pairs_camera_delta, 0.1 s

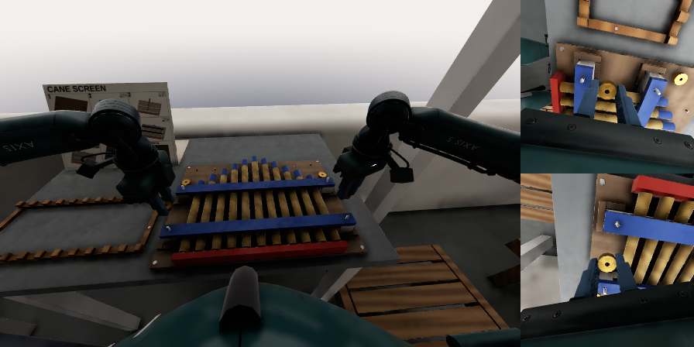R 223 47 447, -2 74 67, -90 29 -34, 25. L -226 75 415, 0 74 67, -2 -67 74, 26. Base. Head -4 42. Camera 426, 0 -74 -67

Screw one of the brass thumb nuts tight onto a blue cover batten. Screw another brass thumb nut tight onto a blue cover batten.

R: position x=-9 y=+19 z=-23 rotation rx=-0.2 ry=+0.2 rz=-0.3 grip=-25 | L: position x=+16 y=+21 z=-24 rotation rx=-0.3 ry=+0.0 rz=+0.0 grip=-26 | base forward=+0 left=+0 turn_left=+0.0
